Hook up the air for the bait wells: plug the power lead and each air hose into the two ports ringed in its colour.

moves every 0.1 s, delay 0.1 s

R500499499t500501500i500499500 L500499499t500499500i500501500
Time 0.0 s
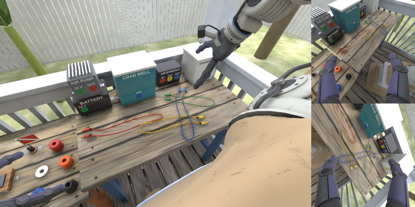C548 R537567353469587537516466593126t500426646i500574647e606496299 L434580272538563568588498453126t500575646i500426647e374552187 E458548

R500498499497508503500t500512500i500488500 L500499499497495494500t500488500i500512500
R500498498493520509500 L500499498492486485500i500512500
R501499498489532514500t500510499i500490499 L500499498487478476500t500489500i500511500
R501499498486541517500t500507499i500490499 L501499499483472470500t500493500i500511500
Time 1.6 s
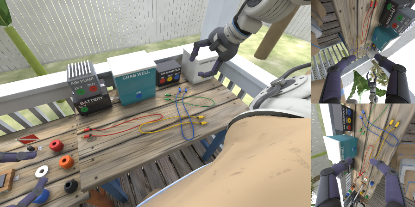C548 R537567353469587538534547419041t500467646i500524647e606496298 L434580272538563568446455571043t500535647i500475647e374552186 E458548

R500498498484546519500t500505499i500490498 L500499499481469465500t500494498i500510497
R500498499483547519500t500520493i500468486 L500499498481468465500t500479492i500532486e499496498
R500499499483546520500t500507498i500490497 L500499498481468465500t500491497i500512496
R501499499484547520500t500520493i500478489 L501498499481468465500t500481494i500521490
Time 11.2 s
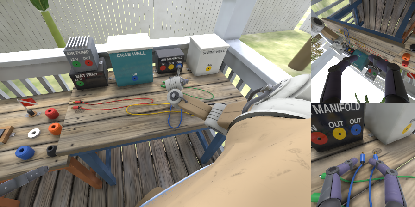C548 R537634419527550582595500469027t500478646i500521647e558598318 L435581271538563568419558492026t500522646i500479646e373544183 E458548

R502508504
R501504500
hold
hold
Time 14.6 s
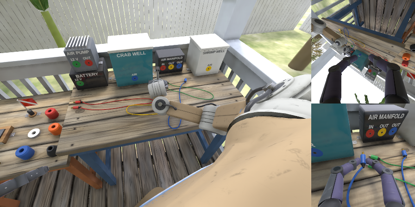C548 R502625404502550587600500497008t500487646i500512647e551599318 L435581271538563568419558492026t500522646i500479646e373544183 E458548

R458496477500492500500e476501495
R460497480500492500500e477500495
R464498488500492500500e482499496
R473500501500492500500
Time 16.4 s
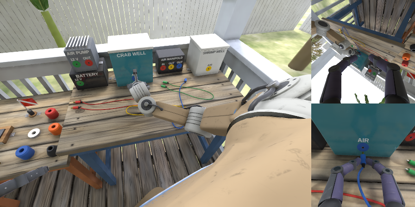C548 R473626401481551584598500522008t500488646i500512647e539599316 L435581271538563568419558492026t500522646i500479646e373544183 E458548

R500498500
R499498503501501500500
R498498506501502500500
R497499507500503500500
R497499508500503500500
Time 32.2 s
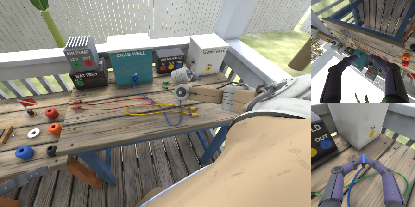C548 R556623410549553569581500442007t500489645i500513646e570585330 L435581271538563568419558492026t500522646i500479646e373544183 E458548

R507518460500511501500t500531480i500455466e507476515
R507514464499510500500t500532480
R505515476499508500500
R501514487499506500500
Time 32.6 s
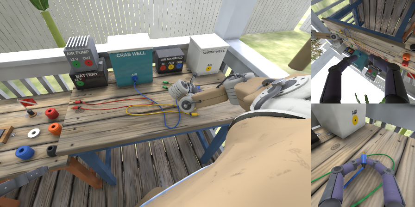C548 R560632396559552561572501430007t500490645i500513646e572577335 L435580271538563568419558492026t500522646i500479646e373544183 E458548

R500510493t500529482i500457470
R500503497t500524487i500463477
Rt500518491i500471484
R500499499t500514493i500476488
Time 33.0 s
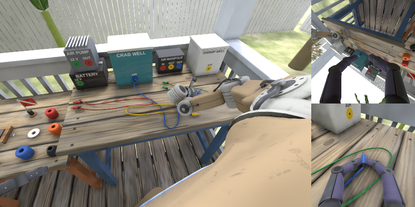C548 R560636393562553559569500427007t500489645i500513646e570580334 L435580271538563568419558492026t500522646i500479646e373544183 E458548

hold
Rt500516493i500475487
Rt500508497i500487495
R500498499t500500499i500500501
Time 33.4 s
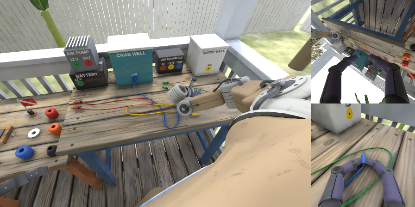C548 R560636394562553559569500427008t500489646i500513646e570580334 L435581271538563568419558492026t500522646i500479646e373544183 E458548

Rt500498500i500502500
Rt500496500i500504500
Rt500491500i500507499
Rt500491500i500507500
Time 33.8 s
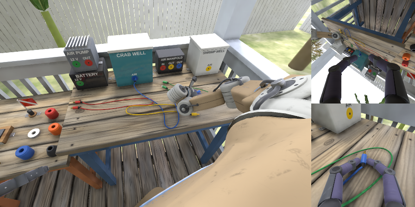C548 R560636394562553559569500427015t500485646i500517646e570580334 L435581271538563568419558492026t500522646i500479646e373544183 E458548

Rt500492500i500504500
Rt500498500
R499495499501498500500
R499490497501495500500
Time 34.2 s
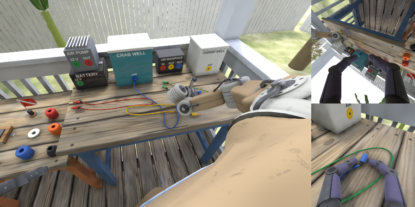C548 R560636393561553559569500428028t500477646i500522646e570580334 L435580271538563568419558492026t500522646i500479646e373544183 E458548

R498483496502490500500t500501500
R497477495503486500500
R496477495503483500500
R494482497503482500500
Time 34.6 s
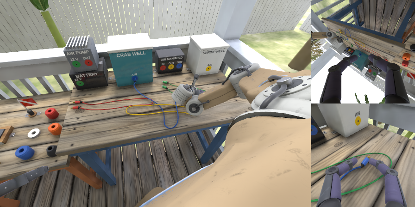C548 R558629393551550570580502440027t500478646i500522646e576571337 L435580271538563568419558492026t500522646i500479646e373544183 E458548

R490488500504482501500
R487495503504482501500
R486498505503482500500e508499496
R486498505503482500500e511506491
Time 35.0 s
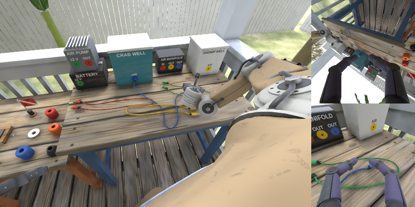C548 R553625394529546584593505465027t500478646i500522646e583562338 L435581271538563568419558492026t500522646i500479646e373544183 E458548

R486498505504482500500e516504489
R487498506505481500500e517499490
R486498507504481500500
R486498506504481500500
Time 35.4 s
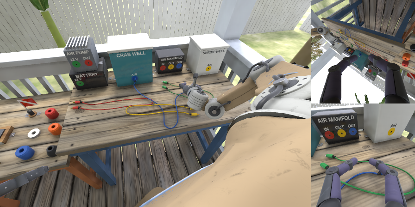C548 R546625398505541591599506491027t500478646i500522646e589563334 L435581271538563568419558492026t500522646i500479646e373544183 E458548

R486498506504481501500
R487499506503482501500
R487499506503482500500e509497494
R486498507504481500500e510501492
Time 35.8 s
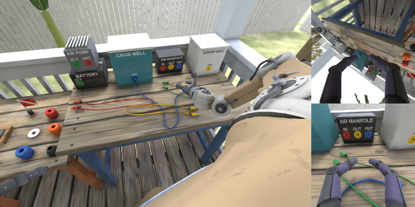C548 R539625401480536591598506519027t500478646i500522646e593560333 L435580271538563568419558492026t500522646i500479646e373544183 E458548

R486498507504481500500e507503493
R486498508504482500500e504504495
R487498508504482500500e502505496
R486500507504481500500e499507498
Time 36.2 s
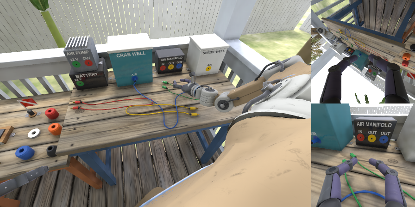C548 R532625405456531584589504545027t500478646i500522646e596561330 L435581271538563568419558492026t500522646i500479646e373544183 E458548

R487505507503482500500e494512500
R489511508503482500500e489519500
R492512507503485501500
R495511504502489501500
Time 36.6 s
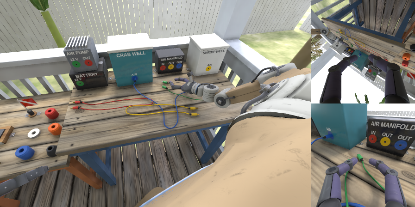C548 R527629409435527571574501567027t500478646i500522646e594566329 L435580271538563568419558492026t500522646i500479646e373544183 E458548

R497507501501493500500
hold
hold
hold
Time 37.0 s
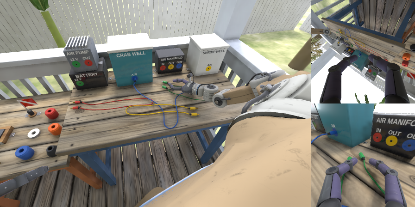C548 R526632409429526565568501573027t500478646i500522646e590571329 L435581271538563568419558492026t500522646i500479646e373544183 E458548

R494497508
R488498517501499499500e486511503
R486505517e480518501
R487511511t500504500i500496500e478520500
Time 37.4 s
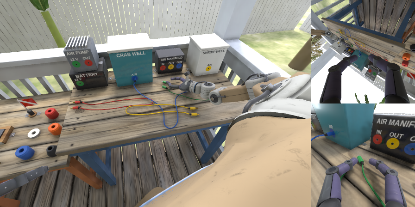C548 R522632415429526565567500574027t500478646i500522646e587573330 L435581271538563568419558492026t500522646i500479646e373544183 E458548

R490511506500500500500e480517500
R494508501t500504500i500496500e487511499
R498504498t500504500i500496500
Rt500504500i500496500
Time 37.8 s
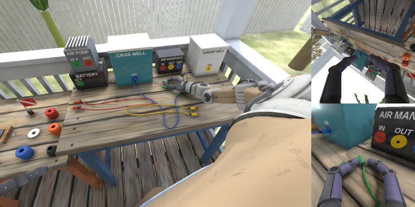C548 R519636418428526565567500574018t500483645i500518646e580580330 L435580271538563568419558492026t500522646i500479646e373544183 E458548

Rt500504500i500496500
Rt500503501i500496500
R499503498t500503499i500493498
Rt500514493i500477489
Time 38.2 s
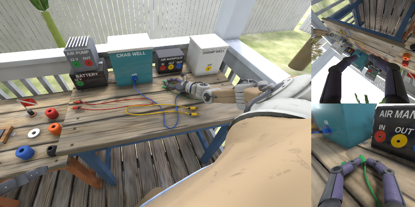C548 R519636418428526564567500574011t500487646i500515647e579580330 L435581271538563568419558492026t500522646i500479646e373544183 E458548

Rt500524486i500463477
Rt500527483i500460473
Rt500527484i500460474
R501499498
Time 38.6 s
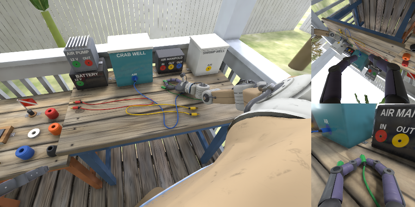C548 R518637418428526565567500574008t500489644i500513646e579581329 L435581271538563568419558492026t500522646i500479646e373544183 E458548

R501493498501502498500
R502484498502505497500e517490498
R506472496503508495500t500521489i500466481e528484495
R512464493504510493500t500515493i500474487e532474496
